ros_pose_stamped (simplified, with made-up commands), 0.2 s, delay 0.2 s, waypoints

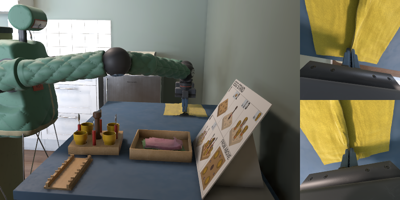R 855 255 27, 0 0 -100, 99 11 0, 2. L 831 452 26, 0 0 -100, -99 -12 0, 2. Base. Camera 994 -1276 419, -21 95 -22, 98 22 2
right_pose: {position: {x: 0.8550, y: 0.2551, z: 0.0267}, orientation: {x: -0.667, y: -0.745, z: -0.001, w: 0.002}}
right_gripper: {position: 0.0018}
left_pose: {position: {x: 0.8311, y: 0.4516, z: 0.0264}, orientation: {x: 0.748, y: -0.664, z: -0.001, w: 0.002}}
left_gripper: {position: 0.0020}
base: {forward: 0.0000, left: 0.0000, turn_left: 0.000}

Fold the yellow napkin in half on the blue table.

right_pose: {position: {x: 0.8550, y: 0.2551, z: 0.0867}, orientation: {x: -0.668, y: -0.744, z: 0.001, w: -0.004}}
right_gripper: {position: 0.0000}
left_pose: {position: {x: 0.8311, y: 0.4516, z: 0.0864}, orientation: {x: 0.747, y: -0.665, z: -0.003, w: -0.002}}
left_gripper: {position: 0.0000}
base: {forward: 0.0002, left: -0.0007, turn_left: 0.000}
